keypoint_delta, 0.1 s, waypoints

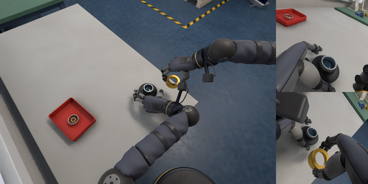R 168 514 367, 0 100 0, -94 0 35, 53, tips 15 13 125, 23 80 125, 6 80 125, -11 43 56, -22 42 51. L 64 571 339, -9 59 80, 99 0 11, 96, tips 15 12 123, 24 -106 124, 6 -106 125, -10 -40 66, -21 -39 60. Camera 1458, 2 86 51, 100 -3 0

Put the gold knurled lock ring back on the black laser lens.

R460500499485500507515500497t500518498i499492499m500490498r501499501l501499501 L499511502485502498518502502t500482502i500515501m500512500r500500499l500500500
